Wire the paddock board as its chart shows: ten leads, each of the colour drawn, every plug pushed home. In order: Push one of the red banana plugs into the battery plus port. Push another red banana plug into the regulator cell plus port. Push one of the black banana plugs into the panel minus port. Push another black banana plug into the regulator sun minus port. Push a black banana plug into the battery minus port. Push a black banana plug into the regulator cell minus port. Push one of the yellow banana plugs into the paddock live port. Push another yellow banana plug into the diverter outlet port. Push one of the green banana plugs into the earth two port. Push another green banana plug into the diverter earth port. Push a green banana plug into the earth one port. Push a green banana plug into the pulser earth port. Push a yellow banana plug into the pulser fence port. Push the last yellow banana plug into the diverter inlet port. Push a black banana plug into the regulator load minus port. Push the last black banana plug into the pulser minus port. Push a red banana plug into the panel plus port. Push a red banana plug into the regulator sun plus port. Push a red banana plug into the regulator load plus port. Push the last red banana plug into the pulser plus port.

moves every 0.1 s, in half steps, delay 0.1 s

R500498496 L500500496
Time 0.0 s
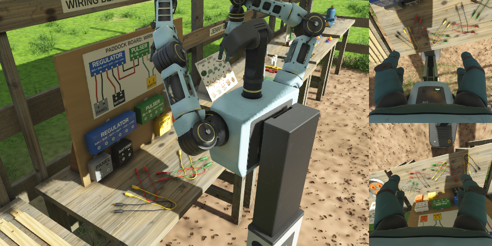C529 R549596565500600500425500434112t519434631i519566631m481566631r481434631e620569559 L480596566500600500575500566112t519566631i519434631m481434631r481566631e486578499

R500494496 L500494496e501496502
R500480496e498480501 L500480496e501482502
R500462496e498462501 L500462496e500464500
R500446496e497450499 L501446495e503456505
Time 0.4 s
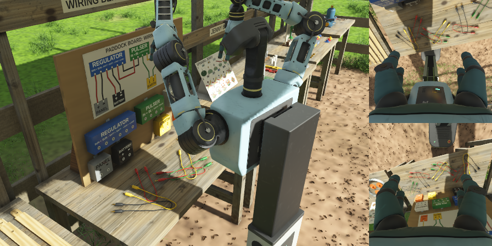C529 R549591565500600500425500434112t519434631i519566631m481566631r481434631e620566559 L480592567500600500575500566112t519566631i519434631m481434631r481566631e486576499

R500436496e495444499 L501438495e512452509
R500436496e495444499 L500438496e514450508
R500446496e498446501 L500446496e502450503
R501462497e502454503 L500460496e487450494
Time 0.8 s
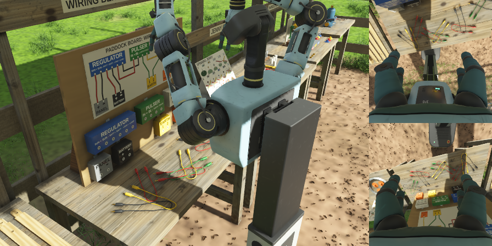C529 R549582565500600500425500434112t519434631i519566631m481566631r481434631e620556559 L481583566500600500575500566112t519566631i519434631m481434631r481566631e488567500

L500480496
hold
hold
R500498496
